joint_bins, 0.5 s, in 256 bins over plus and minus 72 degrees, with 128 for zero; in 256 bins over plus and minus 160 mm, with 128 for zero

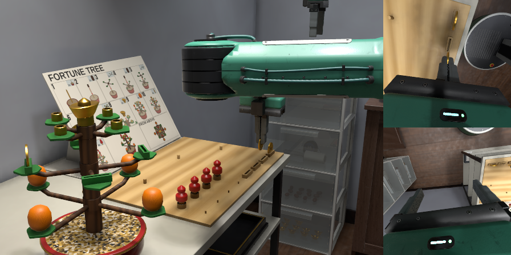R joints 155 74 -127 118 -64 106 -138, 410 -408 342, 0 0 -100, 0 100 0, 110. L joints 88 12 -95 103 -94 82 0, 479 -70 81, 0 -5 -100, -100 3 0, 2. Torso joints 576. Base. Camera 185 998 431, 41 -87 -28, -91 -42 -1

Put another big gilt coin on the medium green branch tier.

128 128 128 128 128 128 128 255 135 156 131 144 135 133 134 0 128 128 128 128
